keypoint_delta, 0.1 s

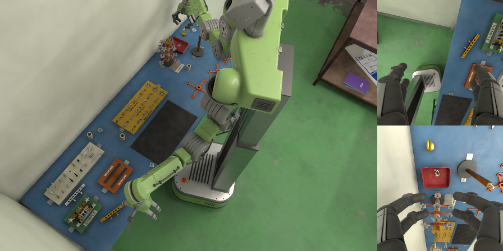R 79 1318 1383, -9 98 -16, 89 0 -46, 45, tips 18 -31 131, 18 31 131, -18 31 131, -18 -30 131. L -90 1293 285, 0 100 0, -93 0 38, 126, tips 18 74 147, 18 -74 147, -18 -74 147, -18 74 147. Base. Camera 1505, 8 88 47, 100 -9 0

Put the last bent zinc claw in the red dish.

R500488501496501500504500496t500500500i500500500m500500500r500500500 L500500500500500500500500500 B500500500
